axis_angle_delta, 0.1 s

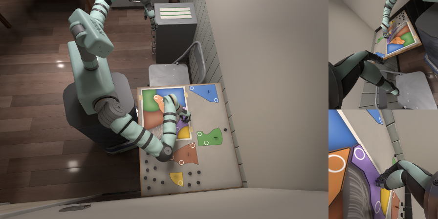R 442 -292 22, -12 -36 -92, 94 -35 2, 0, tips 13 32 105, 18 43 106, 4 46 105. L 401 270 282, 0 0 -100, -27 96 0, 81, tips 13 10 103, 18 -89 104, 3 -90 105. Base. Camera 161 -578 1137, 16 33 -93, 94 -32 4

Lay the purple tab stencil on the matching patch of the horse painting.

right position: 0.0 0.0 -0.3; rotation: 0.41 0.31 -0.86 0.2; thumb: 0.1 0.6 -0.2; index: -0.1 -0.4 -0.2; middle: 0.0 -0.2 -0.1
left position: 0.0 0.0 0.0
base: 0.0 0.0 0.0
